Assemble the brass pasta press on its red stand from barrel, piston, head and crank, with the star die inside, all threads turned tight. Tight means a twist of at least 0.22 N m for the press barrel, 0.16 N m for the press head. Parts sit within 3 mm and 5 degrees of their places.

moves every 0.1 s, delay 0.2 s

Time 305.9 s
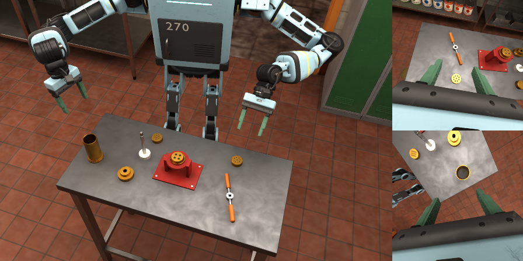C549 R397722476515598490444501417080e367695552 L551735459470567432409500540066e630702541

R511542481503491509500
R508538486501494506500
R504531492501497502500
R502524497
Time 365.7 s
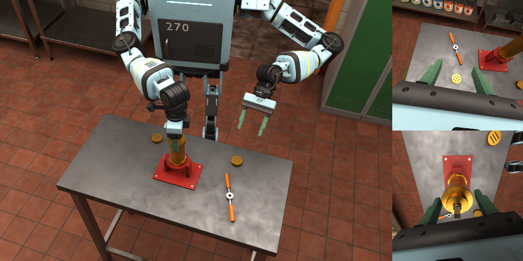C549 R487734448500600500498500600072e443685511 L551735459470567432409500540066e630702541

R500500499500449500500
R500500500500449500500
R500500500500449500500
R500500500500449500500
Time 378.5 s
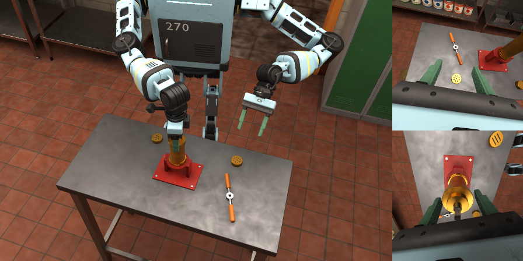C549 R487734448500600500503500600078e444685512 L551735459470567432409500540066e630702541

hold
hold
R500488500500498500500 L496507490
R500476500500496500500 L491514480499499500500
R498472500500491502500 L486521470498499501500
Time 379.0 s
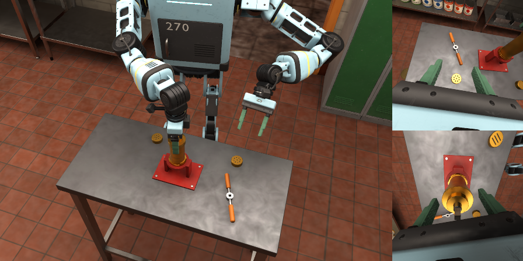C549 R487734448500600500503500600088e444685512 L551736458470567432409500540066e630702541

R495476502500485504500 L484526464498498501486
R488481506500483506500 L483528462497498501500
R479487510499484508500 L483528461496499501500
R473492512498485509500 L484530462496499501500
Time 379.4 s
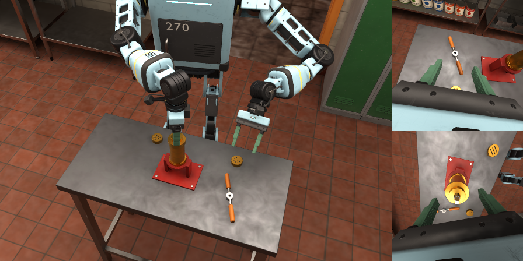C549 R486723449496600499486500599088e443679511 L545746444471565430408500538059e621710534

R471495513497486510500e465494501 L486531464497498501500
R471497514497486510500e463487503 L489531471498498501500
R470498514496486510500e463482505 L492529479498499501500
R470500514496486509500e464483507 L495524487
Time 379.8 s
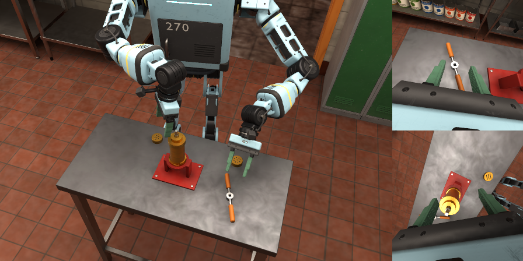C549 R474719454483598492463501593088e430678511 L539760428471562427407500537052e608719526

R470500514496486509500e466488508 L497517492
R471501513495486509500 L499510496
R471501513494486509500
R471501513494486509500
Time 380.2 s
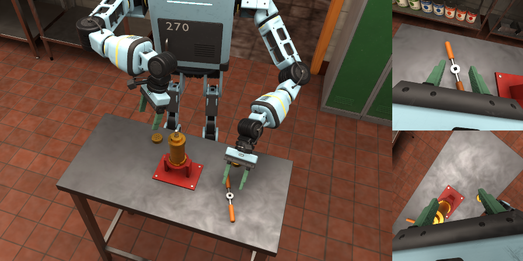C549 R460719460472594480444501583088e414671514 L537769423471561426407500536052e600723523

R472503513494486508500
R472504512493486507500
R472504512492487507500
R472504512492486507500
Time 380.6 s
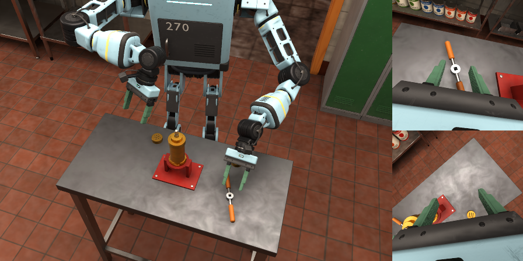C549 R448720466467587463427501568088e399670519 L537769423471561426407500536052e599724523

R473504512491486507500
R474504512491486506500
R474505513492486505500
R473505513492485504500e466502536
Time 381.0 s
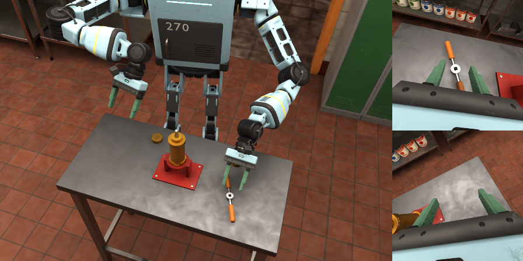C549 R436722471468577445414501551088e384671529 L537769423471561426407500536052e599724523

R473505514493485503500e465504542
R473505515495487502500e468509545
R474505515497490501500
R478504513498494501500
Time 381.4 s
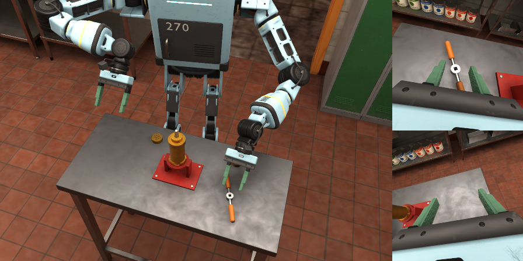C549 R424724477478568430405500531088e369672544 L537769423471561426407500536052e599724523

R483504509
R491502504
hold
hold
